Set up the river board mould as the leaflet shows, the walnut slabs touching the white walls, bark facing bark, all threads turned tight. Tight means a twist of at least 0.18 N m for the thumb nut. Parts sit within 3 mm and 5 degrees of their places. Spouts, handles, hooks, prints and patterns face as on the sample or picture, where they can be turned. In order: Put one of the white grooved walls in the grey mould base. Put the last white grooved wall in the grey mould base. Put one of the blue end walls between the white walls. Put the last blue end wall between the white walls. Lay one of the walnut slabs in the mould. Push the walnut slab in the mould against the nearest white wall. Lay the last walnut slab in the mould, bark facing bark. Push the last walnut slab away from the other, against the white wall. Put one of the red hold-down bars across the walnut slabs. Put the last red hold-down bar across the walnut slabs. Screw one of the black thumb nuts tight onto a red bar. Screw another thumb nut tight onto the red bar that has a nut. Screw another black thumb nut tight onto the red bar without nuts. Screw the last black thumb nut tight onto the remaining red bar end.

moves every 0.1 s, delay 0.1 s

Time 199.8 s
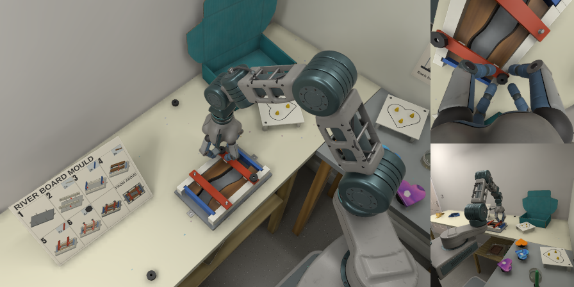C556 R507745409500600500434500575043t500469657i531500657m500531657r470500657e555637375

R500500500500447500500
R500500500500447500500
R500500500500447500500e505504501
R500500500501447500500
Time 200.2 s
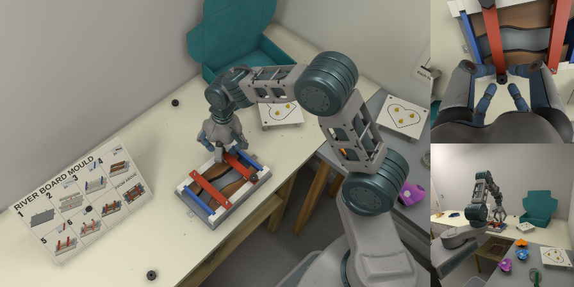C556 R507745409500600500400500507043t500469657i531500657m500531657r470500657e556638376

R500500500501447500500
R500500500500448500500
R500500500500448499500
R501499500500447500500
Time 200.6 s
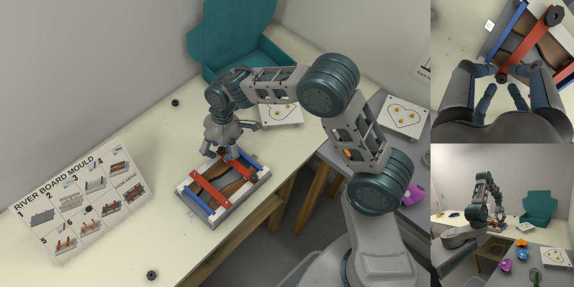C556 R507745409500600500424500435043t500469657i531500657m500531657r470500657e557639376

R500499500500447500500
R500500500501447500500
R499501500501447500500t500501500i499500500m500499500r501500500
R500500500500447500500t500511500i489500500m500489500r511500500
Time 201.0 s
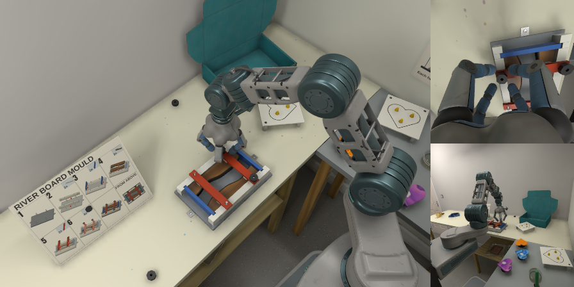C556 R507745409500600500483500401043t500469657i531500657m500531657r470500657e558640376

R500500500500448500500
R500500500500463500500t500511500i489500500m500489500r510500500e504503500
R500500500500483500500t500503499i495500498m500495498r505500498
Rt500508496i486500493m500486493r514500493
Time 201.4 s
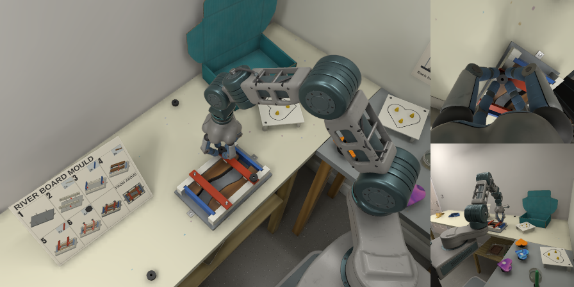C556 R507745409500600500552500415021t500480658i521500658m500520657r480500657e559641376

Rt500513492i479500488m500480488r521500488
R500499500500501500500t500512494i482500490m500483491r518500491
R500499500500516500500r517500491
R500499500500537500500t500510495
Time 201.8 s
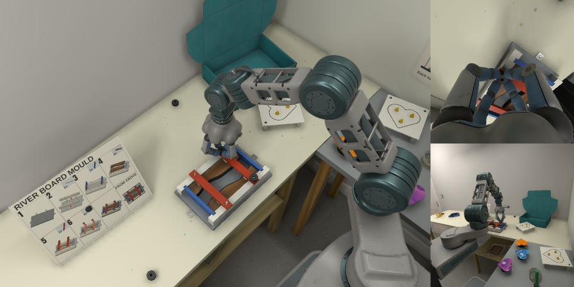C556 R507746409500600500551500414018t500481656i519500656m500518656r482500656e559642377

R500499499500550500500t500512494i480500489m500482490r519500490
R500499499500553500500t500514493i477500487m500479488r522500488
R500499500500553500500t500516491i475500485m500477486r524500485
R500499499500553500500m500476486r525500485
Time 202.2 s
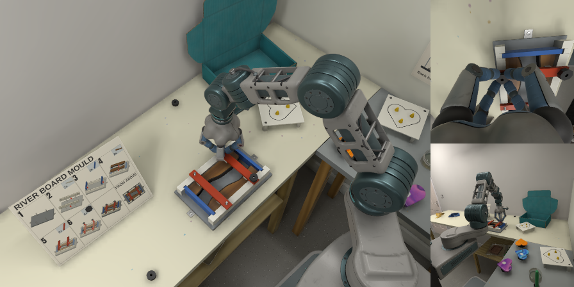C556 R507746409500600500482500402018t500481656i519500656m500518656r482500656e558640376

R500499499500553500500
R500498499500553500500e500501500
R500498499500553500500
R501499499500553500500
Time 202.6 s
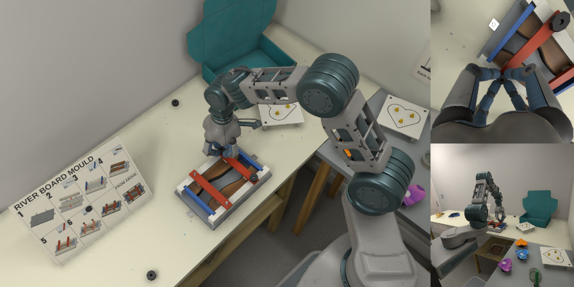C556 R507746409500600501418500443018t500481656i519500656m500518656r482500656e557640376

R500499499499553500500
R501498499499553500500
R500498499500553500500
R500499499500553500500
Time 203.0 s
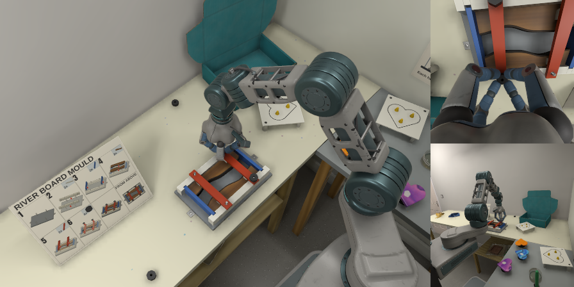C556 R507746409500600500402500518018t500481656i519500656m500518656r482500656e556639376

R500499499500553500500
R500498499500553500500
R500498499500553500500
R500499499500552501500
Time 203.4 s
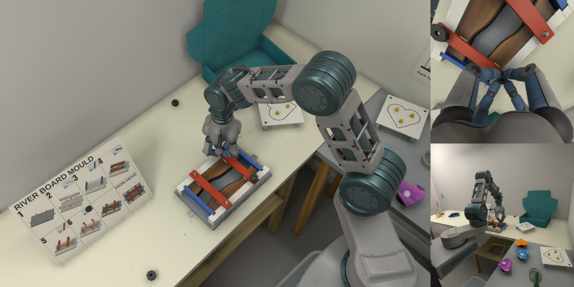C556 R507746409500600501443500582018t500481656i519500656m500518656r482500656e555638376

R500499499500552501500
R500498499500553500500e500499499
R500498499499553500500
R500498499500553501500r525499485
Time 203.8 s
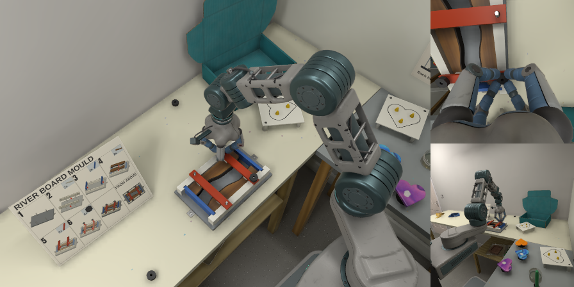C556 R507746409500600500518499598018t500481656i519500656m500518656r482500656e554637375

R499499499500553500500i474499484r524499485
R499498499500553500500
R499498499500553500500
R500498499500553501500t500514493i477499486m500479487r522499487
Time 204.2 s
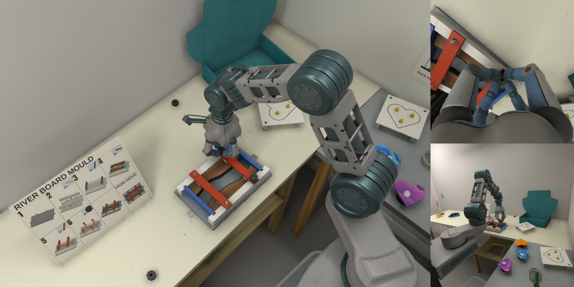C556 R507746409500600500576500565018t500481656i519500656m500518656r482500656e552636375

R500498499500553501500t500506497i489500495m500490495r510500495
R499498499500552500500t500499500i501500500m500501500r499500500
R499499499500537500500t500498500i502500500m500503500r497500500
R500499500500516500500t500496500i504500500m500504500r496500500
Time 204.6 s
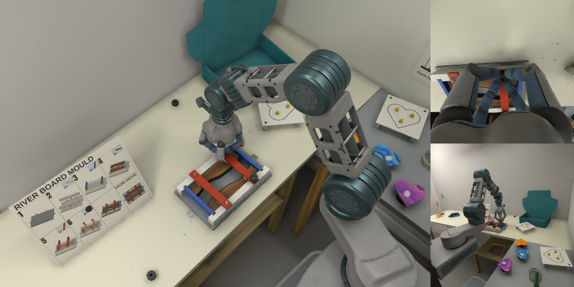C556 R507746409500600500600500492020t500480656i520500657m500519656r481500656e551635373

R500499500500504500500t500491500i508500500m500509500r490500500
Rt500492501i509500500m500509501r491500501
Rt500494501r493500501
Ri503500501
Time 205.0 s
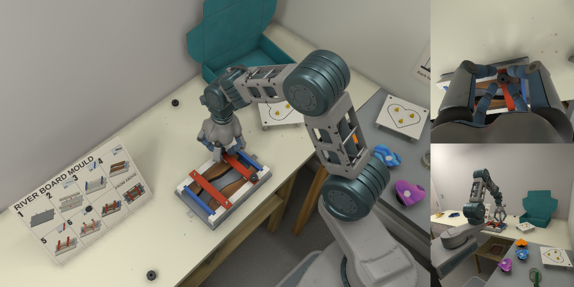C556 R507745409500600500597500478036t500472656i527500657m500527656r473500656e550634373

hold
R500500500500493500500
R500500500500474500500
R500500500500456500500e506503503
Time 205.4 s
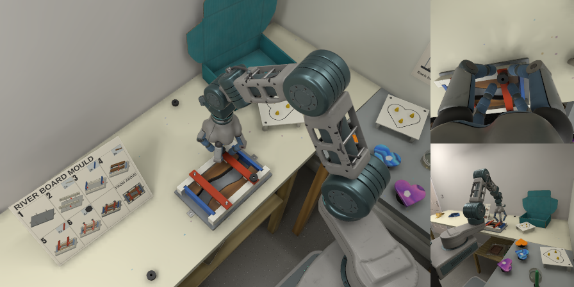C556 R507745409500600500598500482041t500470657i531500658m500530657r470500657e550634373

R500500500500448500500
R501500500500447500500
R500499500500447500500
R500500500500447500500
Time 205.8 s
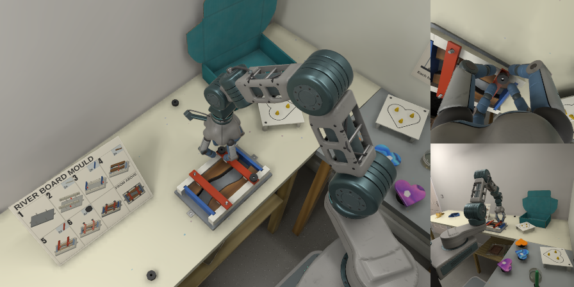C556 R507745409500600500581500558041t500470657i530500658m500530657r470500657e552636374

R500500500500447500500
R500500500500447500500
R500500500500447500500
R500500500500447500500
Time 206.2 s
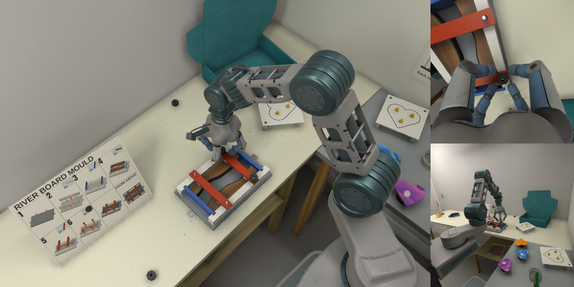C556 R507745409500600500517500599041t500470657i530500658m500530657r470500657e553636375

R500500500500447500500
R500500500500447500500e506504502
R500500500500447500500
R501500500500447500500
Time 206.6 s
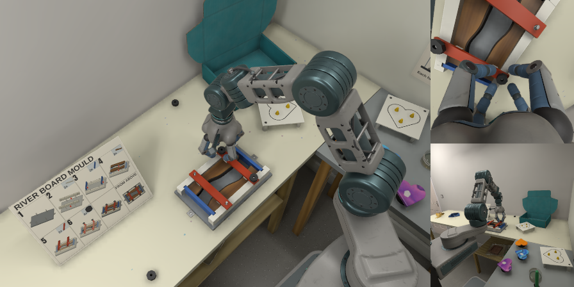C556 R507745409500600500442500581041t500470657i530500658m500530657r470500657e555637375

R500500500500447500500
R500500500500447500500
R500499500500447500500
R500500500501448500500
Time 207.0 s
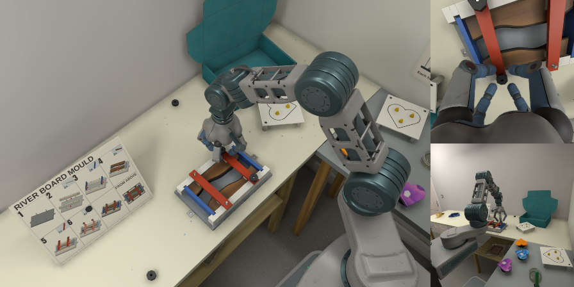C556 R507745409500600500401500516041t500470657i530500658m500530657r470500657e556638376

R500500500501447500500
R500500500500447500500
R500500500500447499500
R499500500500447500500
